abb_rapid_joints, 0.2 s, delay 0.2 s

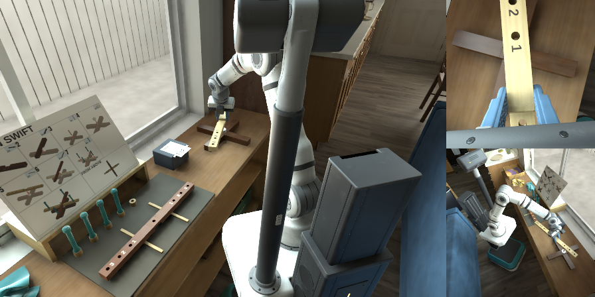R joints -13 24 102 -21 38 52, 644 81 159, 35 -15 -92, -40 -91 -1, 32. Torso joints 380. Base. Camera -459 363 773, 80 -20 -57, -25 -97 -1
MoveAbsJ [-12.7,23.8,102.0,-21.4,37.7,51.8], vmax, fine, tool0;
g_MoveTo 31.6;
Set_torso [380.2];
Set_base [0.0,0.0,0.0];

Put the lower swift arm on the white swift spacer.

MoveAbsJ [-9.6,34.2,88.4,-25.2,46.1,68.5], vmax, fine, tool0;
g_MoveTo 0.3;
Set_base [-0.1,0.0,0.0];
